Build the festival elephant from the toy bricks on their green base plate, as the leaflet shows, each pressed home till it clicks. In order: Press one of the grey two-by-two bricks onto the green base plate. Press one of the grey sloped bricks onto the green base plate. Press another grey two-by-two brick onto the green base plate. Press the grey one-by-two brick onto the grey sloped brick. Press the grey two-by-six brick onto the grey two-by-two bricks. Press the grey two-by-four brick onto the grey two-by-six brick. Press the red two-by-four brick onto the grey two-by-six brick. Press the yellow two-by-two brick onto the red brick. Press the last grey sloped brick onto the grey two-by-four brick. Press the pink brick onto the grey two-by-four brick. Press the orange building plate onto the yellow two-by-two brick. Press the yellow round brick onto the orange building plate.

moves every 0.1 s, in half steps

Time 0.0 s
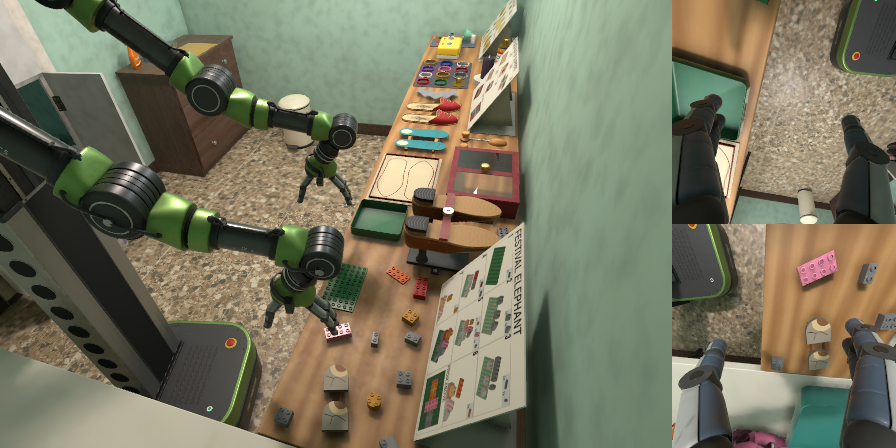C542 R469686371500600500600500491126t500425646i512574647m488574647e405599377 L479686481500600500400500510126t500575645i512426647m488426647e416599487

R496498500t500501500i500499500m500499500 L496498500t500499500i500501500m500501500
R489506491498498496500t500509500i500491500m500491500 L499498512504492496500t500491500i500509500m500509500
R477522479497494488500t500512500i500488500m500488500 L504502528509482491500t500488500i500512500m500512500
R456538461495488482500t500511500i500489500m500489500 L507504551515468483500t500489500i500511500m500511500
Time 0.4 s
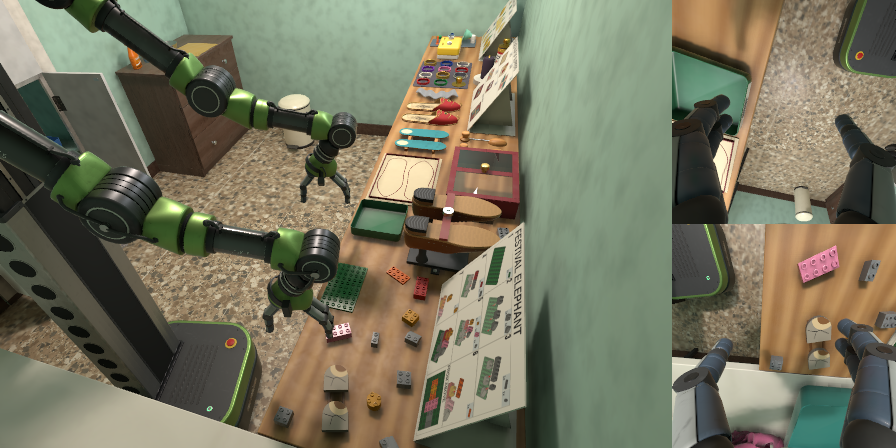C542 R468687370502600499600498492116t500433646i512566647m488566647e402602377 L480686483501600502400501506117t500568646i512434647m488434647e415600488

R435546448492482473500t500510499i500490499m500490499 L508506567519458477500t500489500i500511500m500511500
R410542436488478469500t500511500i500489500m500489500 L505504582524446473500t500489500i500511500m500511500
R384530431484476467500t500511500i500489500m500489500 L502502594528436472500t500489500i500511500m500511500
R366510433480474467500t500512500i500488500m500488500 L495498604528428470500t500489500i500511500m500511500
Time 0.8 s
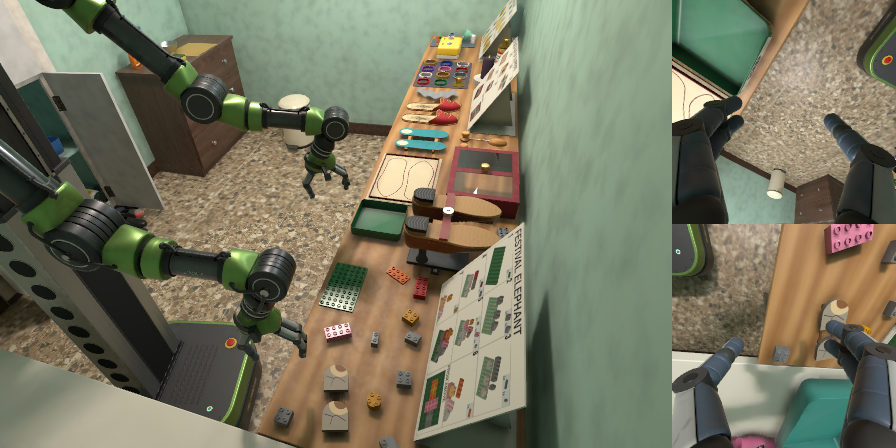C542 R453695359520598494598480505087t500447646i512551647m488551647e379617377 L482687498513597519405518475088t500553646i512448647m488448647e408606492

R355488441478474471500t500511500i500489500m500489500 L487494607528424470500t500489500i500511500m500511500
R359468451478476475500t500511500i500489500m500489500 L477490607526420470500t500489500i500511500m500511500
R370456462477478481500t500501500i500499500m500499500 L467486602524418471500t500494500i500505500m500505500
R390452471481482485500t500510499i500492499m500492499 L458482596522418471500t500491499i500507499m500507499
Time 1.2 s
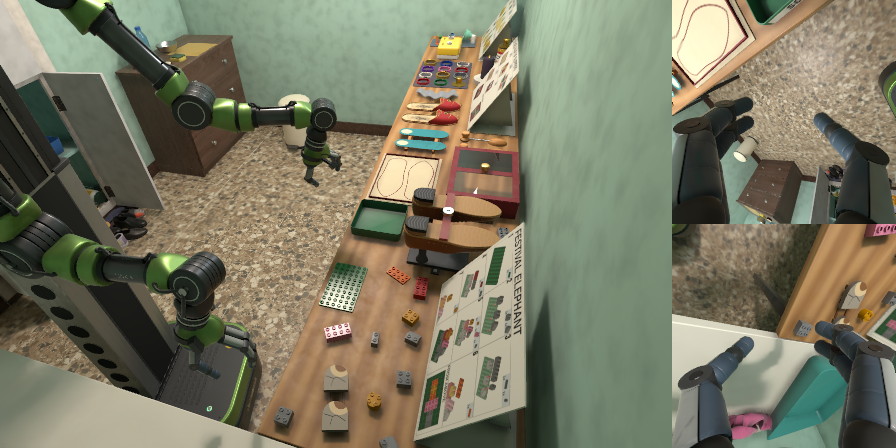C542 R431690351535593487592468522068t500457646i512542647m488542647e347626382 L478685516516590540429538440067t500542646i512458647m488458647e398613497

R411454480483486489500t500504500i500496500m500496500 L448478591520418473500t500497500i500503500m500503500
R439466486488492493500t500505500i500495500m500495500 L441476584516416473500t500491498i500507499m500507499
R466480494t500509499i500492500m500492500 L435474578514416475500t500480496i500516498m500516498
R486492497t500501500i500499500m500499500 L427474570512416475500t500494500i500504500m500504500
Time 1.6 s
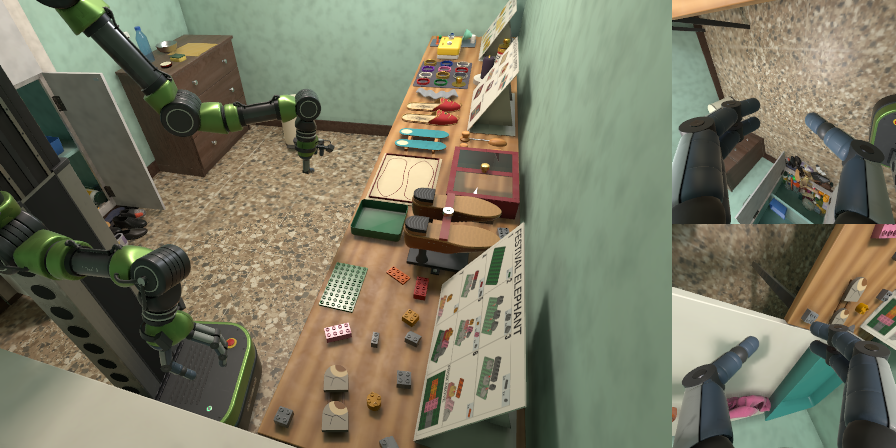C542 R422685349540590483590466528056t500463645i512536647m488536647e332626386 L470682528508585552465551422049t500532644i512466646m488466646e387619500

Rt500499500 L424472561510416475500t500506502i500497501m500497501
L418470553506414474500t500512502
L415468543504414474500
L414466535500414474500
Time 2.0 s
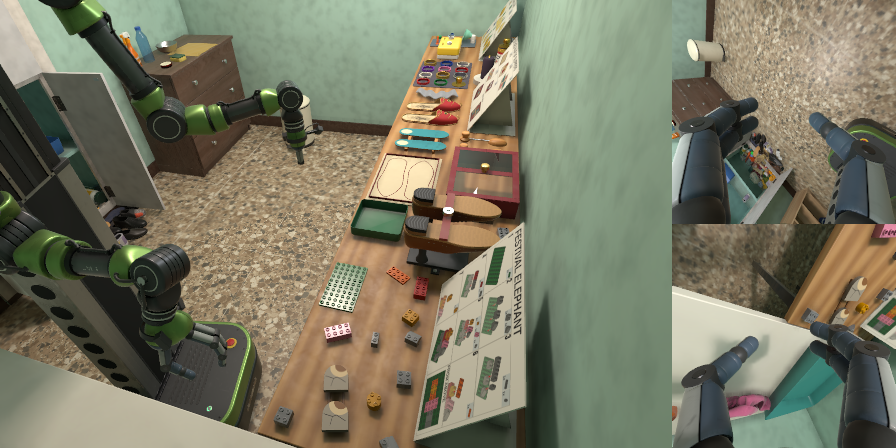C542 R422684349539590483590466528057t500462645i512536647m488536647e332626386 L456677539492583555518556419057t500537645i512464647m488464647e375623500

L412466526498414474500
L415464519496416474500
L415462511494416474500
L420460503490416471500
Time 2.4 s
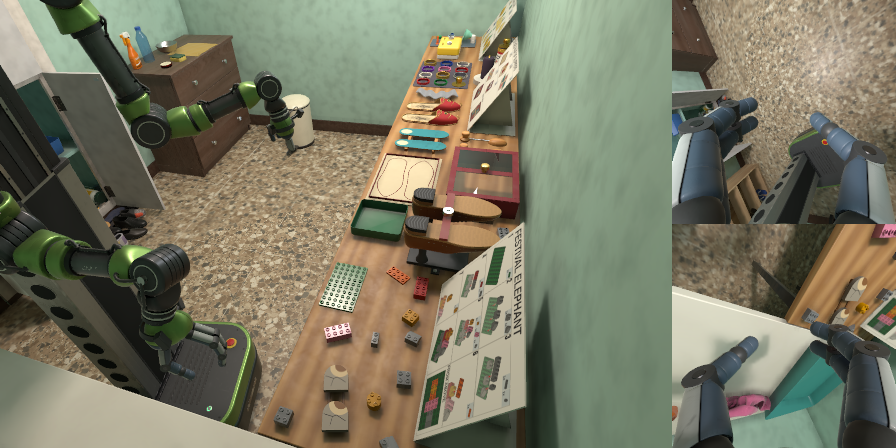C542 R422684349539590483590466528057t500462645i512536647m488536647e332626386 L441671542480587545562547437058t500538645i512463647m488463647e363625498

L422458497488416471500
L424456491486418469500
L429452485482420469500
L435448478480420467500
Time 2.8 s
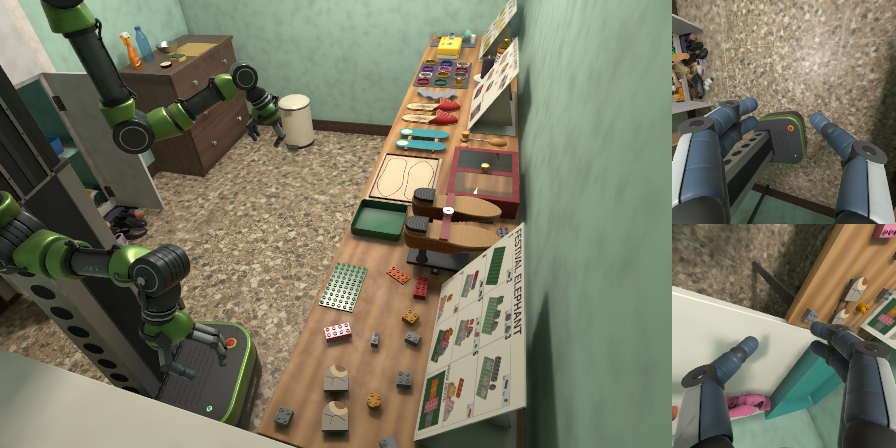C542 R422684349539590483590466528057t500462645i512536647m488536647e332626386 L430664540479594527591529470058t500538645i512463647m488463647e351627494

L442444474478422467500
L450442473478428467500
L458442473478434469500
L466446474480444473500
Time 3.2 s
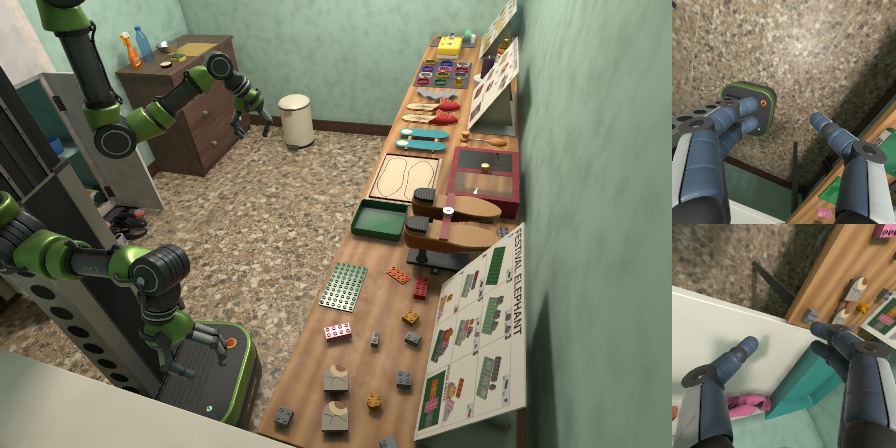C542 R422684349539590483590466528057t500462645i512536647m488536647e332626386 L422656535489599510599511503058t500538645i512463647m488463647e340626488

L473452478481454477500
L481464483487468483500
L489478491493482490500
hold
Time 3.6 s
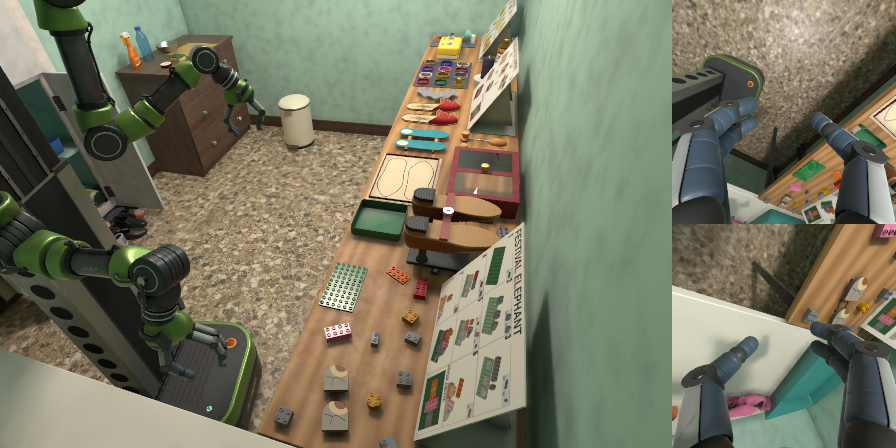C542 R422684349539590483590466528057t500462645i512536647m488536647e332626386 L419649532499600500597501525058t500538645i512463647m488463647e335625484

hold
L498500500
hold
hold
hold
R496498500
L496500500
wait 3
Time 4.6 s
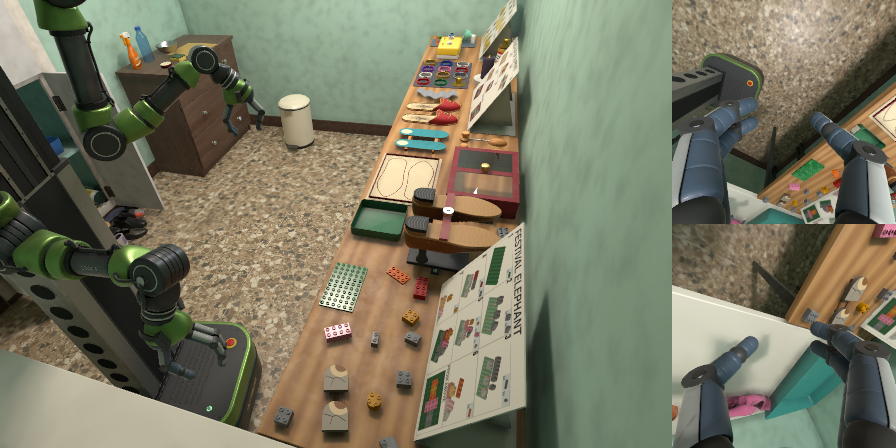C542 R421684349539590483590466528057t500462645i512536647m488536647e332626386 L419649532499600500597501525058t500538645i512463647m488463647e335625484

hold
B504503496
B510508490
L500500502 B516514484
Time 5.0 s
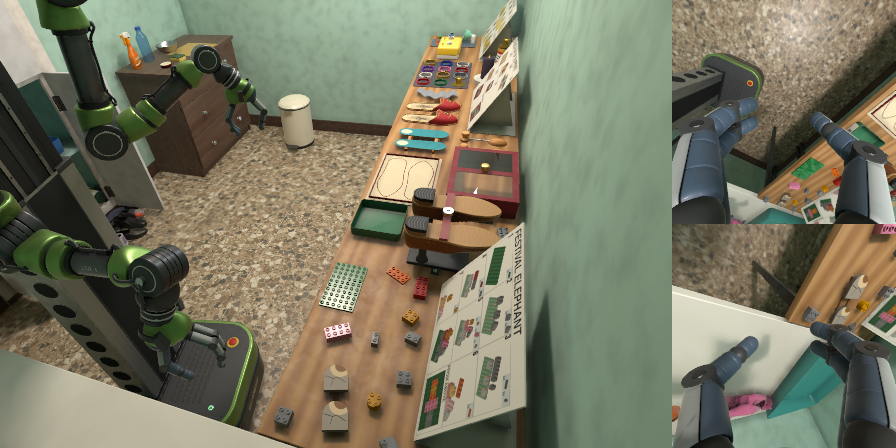C542 R421684348540590483590466527057t500462645i512536647m488536647e333626387 L421649531500600500597500524058t500538645i512463647m488463647e337625485

B523520478
B529525472
B535529467
B540533462
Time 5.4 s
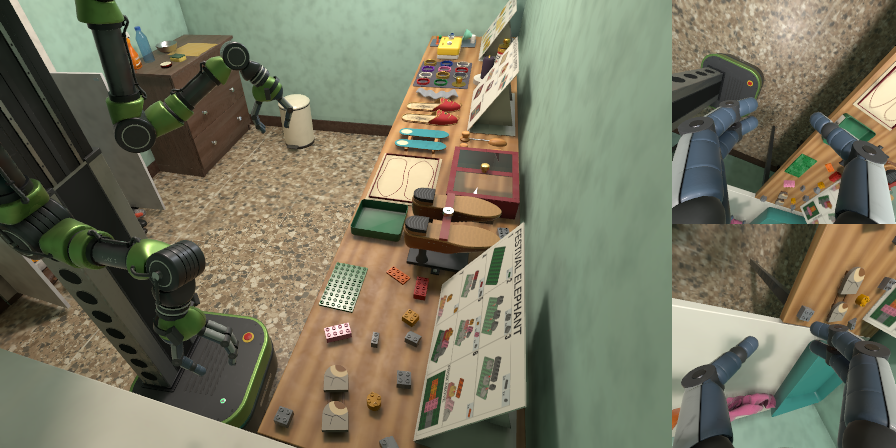C542 R428684350538590479592466518057t500462645i512536647m488536647e342626395 L445649533500600500599500514058t500538645i512463647m488463647e354625493

B545536457
B548539454
B551541451
B553543449
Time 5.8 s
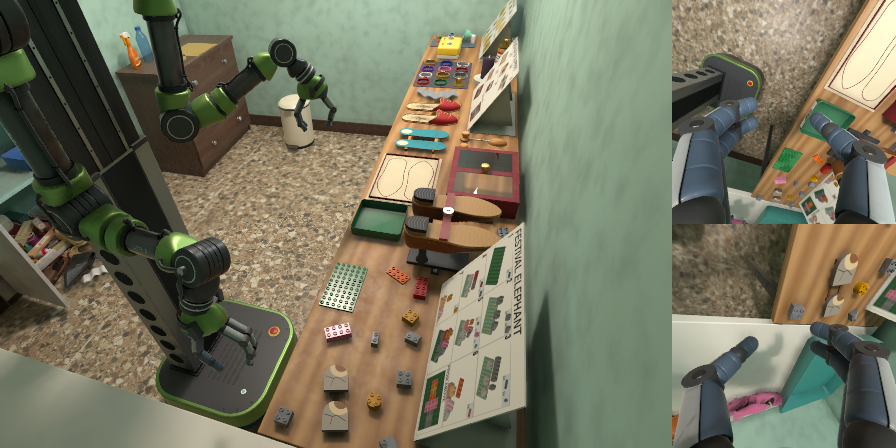C542 R437684351534590474594466505057t500462645i512536647m488536647e358626407 L480649529500600500600500500058t500538645i512463647m488463647e383625502

R500500500 B555544447
B556545447
B556545447
B554544448
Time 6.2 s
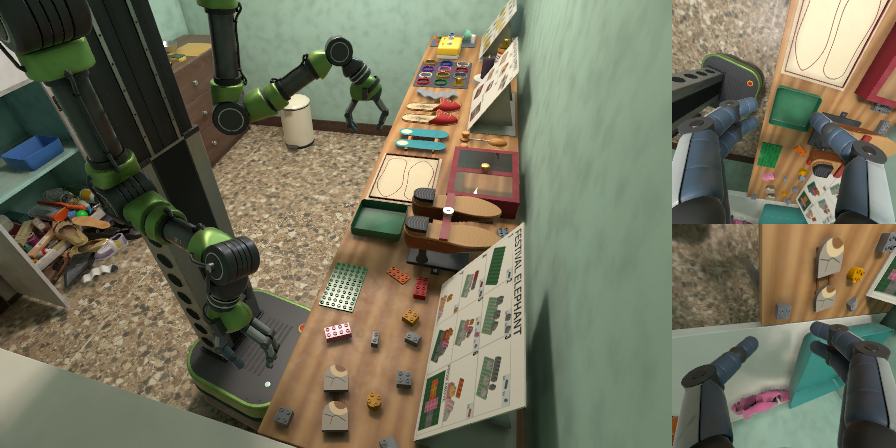C542 R448684350529590469594466490057t500462645i512536647m488536647e378626418 L519649520499600500599501485058t500538645i512463647m488463647e418625508

B552542450
B549539453
B546537456
B542534460
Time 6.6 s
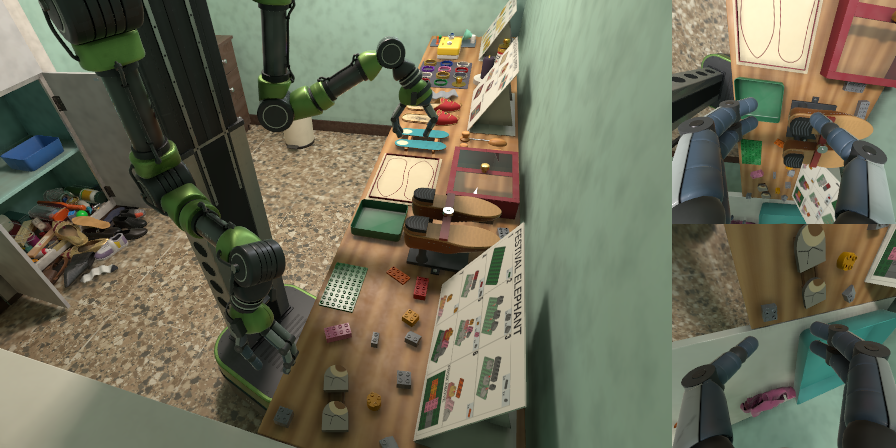C542 R457684348525590465591466477057t500462645i512536647m488536647e397626425 L550650506499600500596501471058t500538645i512463647m488463647e450625509

B537530465
B531526470
B524521476
B518516482
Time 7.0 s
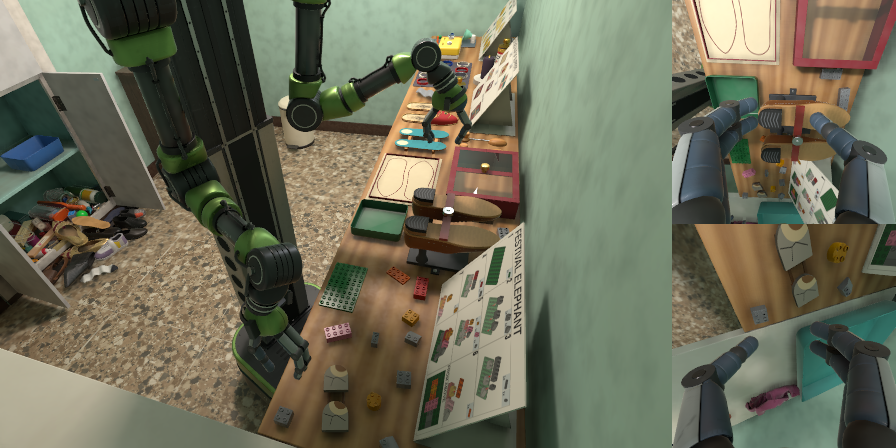C542 R463684346522590463589466470057t500462645i512536647m488536647e411626429 L569650496499600500593501463058t500538645i512463647m488463647e470625507

B512510488
B506505494
hold
hold
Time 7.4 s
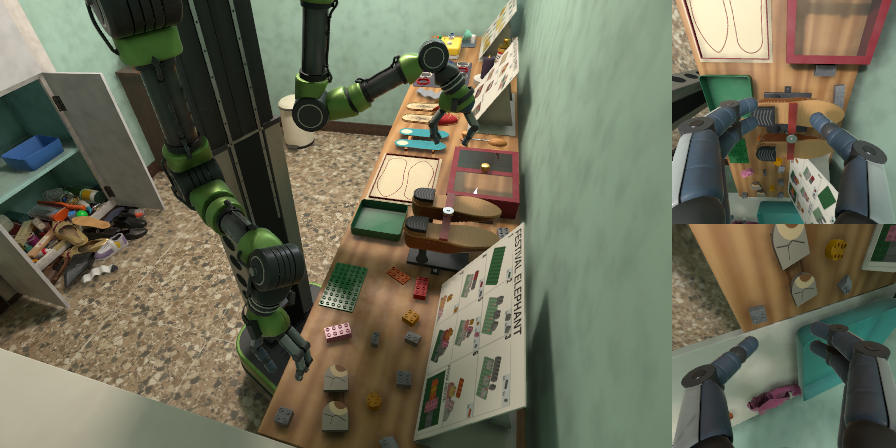C542 R463684346521590463589466468057t500462645i512536647m488536647e414626429 L571649494499600500592501462058t500538645i512463647m488463647e475625506

hold
hold
hold
hold
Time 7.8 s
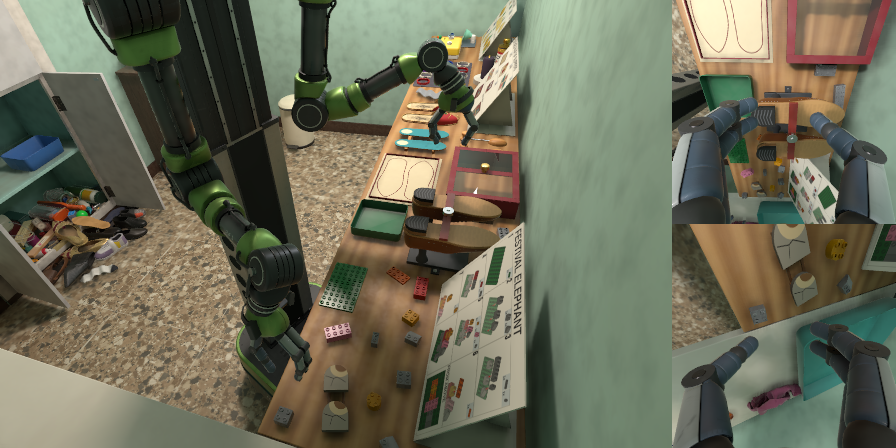C542 R463684346521590463589466468057t500462645i512536647m488536647e414626429 L571649494500600500592501462058t500538645i512463647m488463647e475625506

hold
hold
hold
hold
